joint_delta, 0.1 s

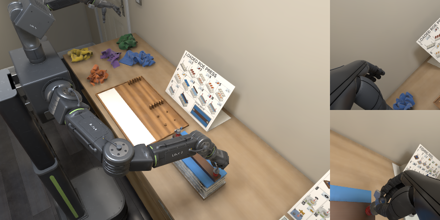R joints 57 82 -68 77 69 -46 33, 505 -609 199, 0 1 -100, 87 -50 -1, 11, tips 13 28 104, 20 52 105, 5 51 105, -9 36 47, -18 35 43. L joints 137 79 -115 113 83 -64 31, 511 345 453, 20 -2 -98, -98 9 -20, 81, tips 13 10 103, 18 -89 104, 3 -90 105, -11 -90 102, -24 -88 86. Torso joints 861. Base. Camera 17 -951 1082, 39 58 -71, 84 -55 0

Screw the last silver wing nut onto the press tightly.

R490499496482508519488489t502515494i498490497m500493497r500500500l500500500 L500500500499500500500500 B500500500
